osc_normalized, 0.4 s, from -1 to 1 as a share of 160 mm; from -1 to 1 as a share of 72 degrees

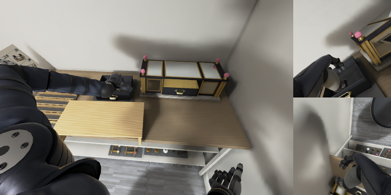R 398 -139 175, 99 -16 3, 0 -14 -99, 30, tips 15 24 124, 24 69 125, 6 69 125, -10 40 66, -21 39 59. L 538 515 137, 36 22 -91, -77 -47 -42, 30, tips 15 -24 124, 24 -69 125, 6 -69 125, -10 -41 66, -21 -39 60. Base. Head 34 46. Camera 117 45 672, 58 38 -72, 55 -83 0

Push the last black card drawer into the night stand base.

[0.000, 0.000, 0.000, 0.000, 0.000, 0.000, 0.37, 0.000, 0.000, 0.000, 0.000, 0.000, 0.000, 0.000, 0.000, 0.000, 0.000, 0.000, 0.000, 0.000, 0.000, 0.000, -0.171, 0.301, -0.130, -0.033, 0.050, 0.003, 0.38, 0.000, 0.000, 0.000, 0.000, 0.000, 0.000, 0.000, 0.000, 0.000, 0.000, 0.000, 0.000, 0.000, 0.000, 0.000, 0.000, 0.000, 0.000, 0.000, 0.000]
